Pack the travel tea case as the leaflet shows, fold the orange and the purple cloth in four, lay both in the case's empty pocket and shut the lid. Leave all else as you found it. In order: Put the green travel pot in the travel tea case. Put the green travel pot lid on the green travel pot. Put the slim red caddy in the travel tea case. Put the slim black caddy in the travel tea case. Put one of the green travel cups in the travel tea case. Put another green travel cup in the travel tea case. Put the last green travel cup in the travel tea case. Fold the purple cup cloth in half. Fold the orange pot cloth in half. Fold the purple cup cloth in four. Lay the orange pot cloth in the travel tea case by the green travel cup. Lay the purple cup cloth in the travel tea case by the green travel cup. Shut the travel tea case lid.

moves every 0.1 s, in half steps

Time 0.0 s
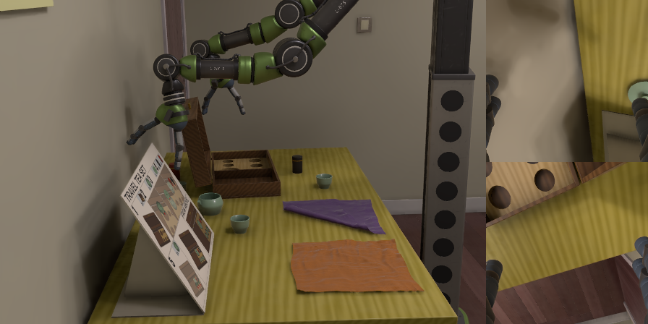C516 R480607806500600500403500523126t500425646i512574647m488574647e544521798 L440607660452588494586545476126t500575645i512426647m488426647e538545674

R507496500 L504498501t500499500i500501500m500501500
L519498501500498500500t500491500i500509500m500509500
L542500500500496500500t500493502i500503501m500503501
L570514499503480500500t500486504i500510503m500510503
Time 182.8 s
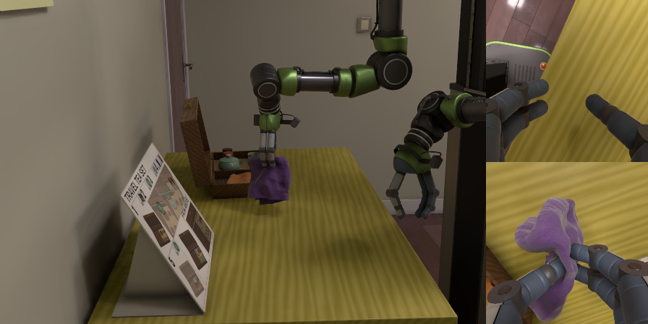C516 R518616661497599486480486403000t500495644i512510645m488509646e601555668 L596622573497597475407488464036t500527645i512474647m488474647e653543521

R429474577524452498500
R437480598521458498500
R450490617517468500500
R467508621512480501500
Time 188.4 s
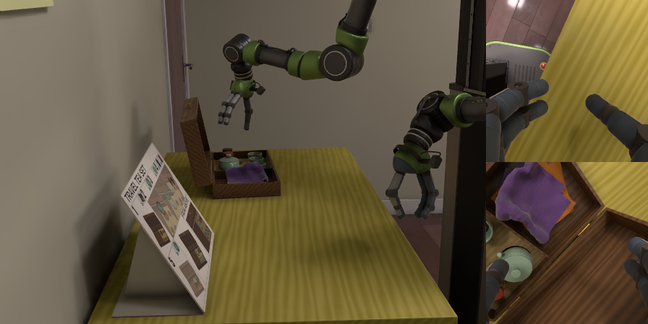C516 R493600726472592474445462426119t500431646i512568647m488566647e573550683 L596622573497597475407488464036t500527645i512474647m488474647e653543521

R438426483464610543500
R422434475471612536500
R400456467479608522500i500501500
R387484462483596507500
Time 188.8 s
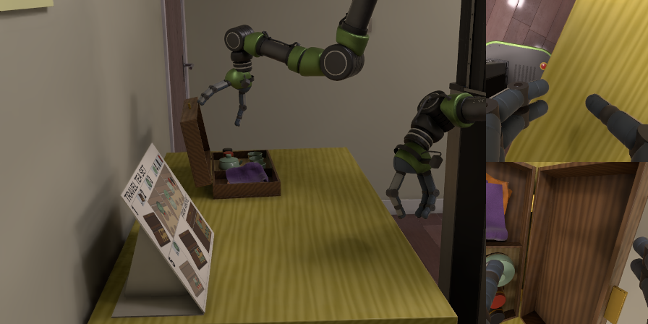C516 R480591723444581486423442472126t500427645i512572647m488572646e572550683 L597622573497597475407488464036t500527645i512474647m488474647e653543521

R396514467487568498500
R418532477491542496500
R452532488
R478520496498508499500
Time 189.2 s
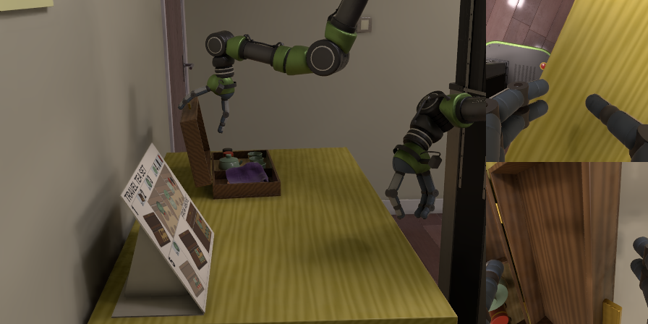C516 R467595720443582495418443494126t500427645i512572647m488572646e563547684 L596622573497597475407488464036t500527645i512474647m488474647e653543521

R496506499
hold
hold
R501498498
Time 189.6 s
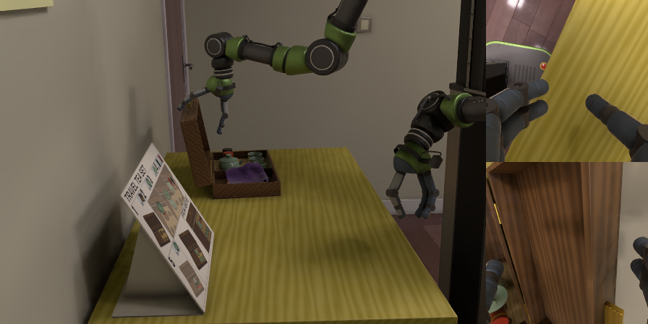C516 R467596720443582496418443494126t500427645i512572647m488572646e562546685 L596622573497597475407488464036t500527645i512474647m488474647e653543521

hold
hold
hold
hold
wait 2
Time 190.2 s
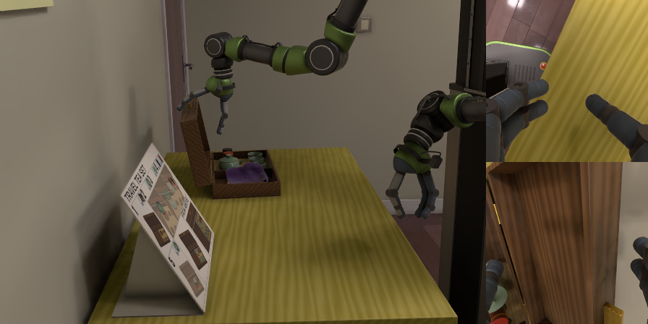C516 R467596720443582496418443494126t500427645i512572647m488572646e562546685 L596622573497597475407488464036t500527645i512474647m488474647e653543521

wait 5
R500500500
R493512500
R482526497
R472542497
R468550497
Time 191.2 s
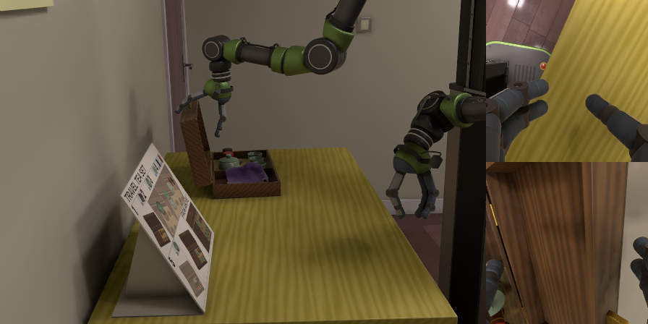C516 R465599719443582495418443494126t500427645i512572647m488572646e561545685 L596622573497597475407488464036t500527645i512474647m488474647e653543521

R468550497
R471544496
R480530498
hold
